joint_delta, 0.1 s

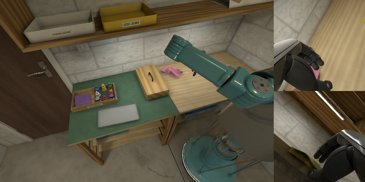R joints 5 45 -92 85 -97 -100 139, 264 -264 807, 90 0 -43, 43 0 90, 27, tips 15 26 124, 21 67 125, 4 68 125. L joints 112 33 -129 115 48 -35 72, 471 91 978, 0 -1 -100, -82 58 -1, 38, tips 15 -20 124, 21 -74 125, 4 -73 125. Torso joints 362. Base. Camera -122 677 1609, 65 -14 -75, -27 -96 -6

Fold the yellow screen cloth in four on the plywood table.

R502506501513500502494488t500507500i500493500m500495500 L500500500500499500500501t500500500 B500500500
